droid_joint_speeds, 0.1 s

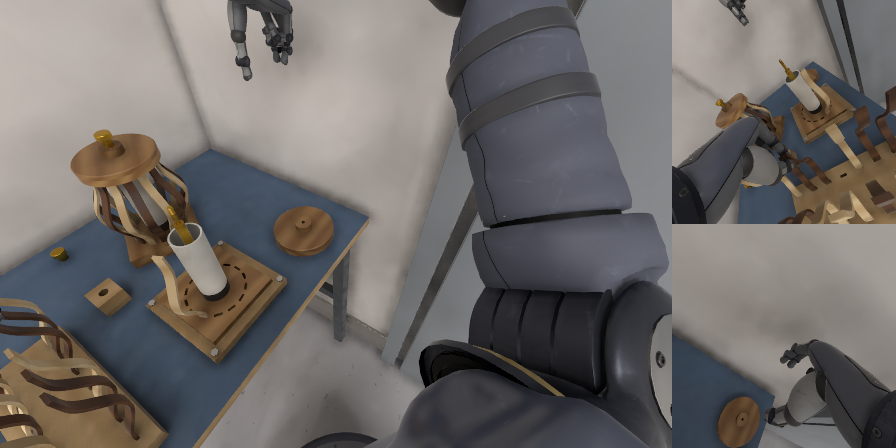R joints 130 26 -120 68 -91 102 -82, 625 -292 383, 0 0 -100, 34 -94 0, 72, tips 15 3 125, 24 90 126, 7 90 125, -10 40 66, -21 39 59. L joints 111 62 -109 105 122 -51 -35, 511 198 216, 3 -8 -100, -37 92 -9, 0, tips 15 -39 124, 17 -52 126, 6 -44 66, -10 -41 59, -22 -40 53. Torso joints 657. Base. Camera 113 -49 568, 53 -42 -73, -62 -79 0

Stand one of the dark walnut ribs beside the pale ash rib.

[0.00, 0.00, 0.00, 0.00, 0.00, 0.00, 0.00, 0.25, 0.000, 0.000, 0.000, 0.000, 0.000, 0.000, 0.000, 0.000, 0.000, 0.000, 0.000, 0.000, 0.000, 0.000, 0.000, 0.00, 0.00, 0.00, 0.00, 0.00, 0.00, 0.00, 1.00, -0.005, 0.011, 0.005, -0.005, -0.011, 0.006, 0.000, 0.000, -0.010, 0.000, -0.006, -0.011, -0.002, -0.005, -0.013, 0.000, 0.000, 0.000, 0.00]
